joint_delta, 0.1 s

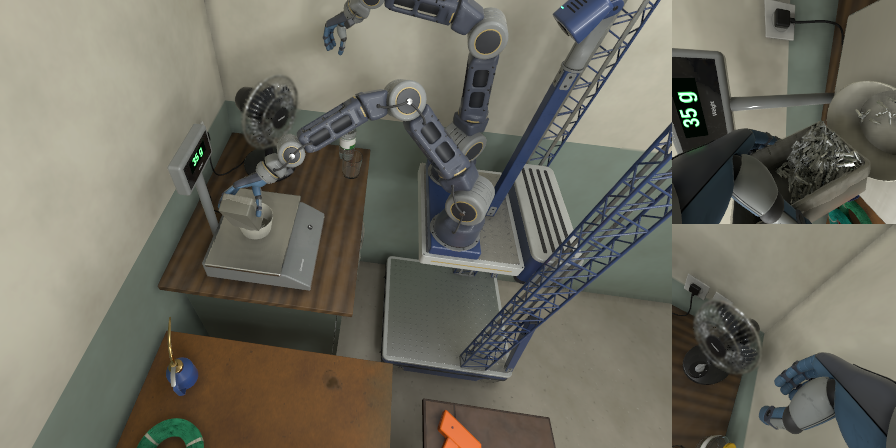R joints -37 2 -41 82 -16 64 29, 661 -190 1394, 0 0 -100, 87 -50 -1, 27, tips 13 19 105, 18 59 105, 4 59 106, -10 59 102. L joints -24 42 -46 87 8 12 -24, 846 282 1146, 8 63 -77, -100 7 -5, 81, tips 0 8 102, 18 -90 103, 2 -85 106, -13 -94 100. Torso joints 611. Camera 541 921 1946, 4 -62 -78, -99 -13 5

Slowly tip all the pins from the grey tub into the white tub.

R500500500500500500500501t500500499i500500500m500501500r500500500 L461522455509492489516487t497481502i500511503m501520499r500503501
